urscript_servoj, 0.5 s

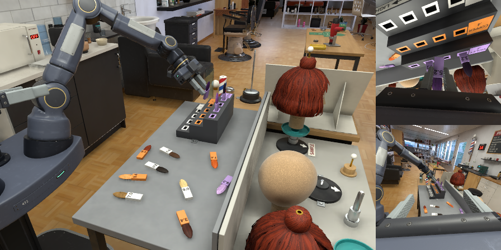R joints 40 -12 26 126 76 79 47, 342 -87 358, 29 95 -7, 93 -27 24, 110. L joints 61 20 24 90 25 31 -90, 521 518 160, 72 -7 -69, 30 93 22, 21. Torso joints 468. Base. Camera 836 -460 559, -32 82 -48, 93 36 -2
servoj([0.6923, -0.2177, 0.4607, 2.2035, 1.3222, 1.3703, 0.8244]) # right
rq_move(0) # right
servoj([1.0575, 0.3469, 0.4188, 1.5640, 0.4309, 0.5389, -1.5621]) # left
rq_move(207) # left
set_torso([0.468])
set_base([0.000, 0.000, 0.0000])

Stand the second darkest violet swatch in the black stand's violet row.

servoj([1.2295, 0.4872, 0.6689, 1.5534, 0.7945, 0.3404, -1.7153]) # left
rq_move(254) # left
set_base([0.000, 0.000, 0.0001])
